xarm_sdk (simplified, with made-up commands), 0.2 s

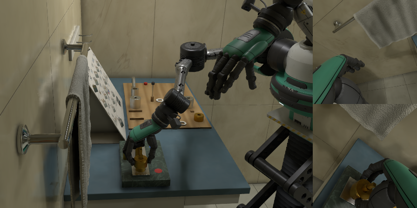R 645 -73 70, -1 0 -100, 94 -34 -1, 35, tips 14 21 124, 23 71 125, 6 70 125, -9 40 58, -21 40 53. L 560 206 402, 0 0 -100, -100 0 0, 96, tips 15 12 123, 21 -106 124, 4 -106 125, -13 -107 122, -28 -104 102. Base. Camera 1053 780 669, -43 -81 -39, -89 45 5
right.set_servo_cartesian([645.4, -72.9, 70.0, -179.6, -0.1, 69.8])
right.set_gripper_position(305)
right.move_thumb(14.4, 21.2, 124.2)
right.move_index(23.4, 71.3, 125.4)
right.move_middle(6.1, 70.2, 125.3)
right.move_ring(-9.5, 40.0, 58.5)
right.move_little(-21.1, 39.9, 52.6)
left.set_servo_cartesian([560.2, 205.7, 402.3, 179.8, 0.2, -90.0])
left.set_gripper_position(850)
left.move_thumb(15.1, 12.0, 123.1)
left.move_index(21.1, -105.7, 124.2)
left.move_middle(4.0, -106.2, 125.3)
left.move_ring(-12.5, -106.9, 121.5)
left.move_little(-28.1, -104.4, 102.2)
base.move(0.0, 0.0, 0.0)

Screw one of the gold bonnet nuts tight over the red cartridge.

right.set_servo_cartesian([647.2, -71.8, 71.5, -179.9, 0.6, 44.3])
right.set_gripper_position(178)
right.move_thumb(17.0, 35.6, 121.2)
right.move_index(22.7, 65.0, 124.2)
right.move_middle(6.0, 62.2, 123.0)
right.move_ring(-9.6, 39.9, 58.4)
right.move_little(-21.0, 40.5, 51.7)
left.set_servo_cartesian([560.4, 206.0, 402.2, 179.8, 0.1, -90.0])
base.move(0.0, -0.1, 0.0)
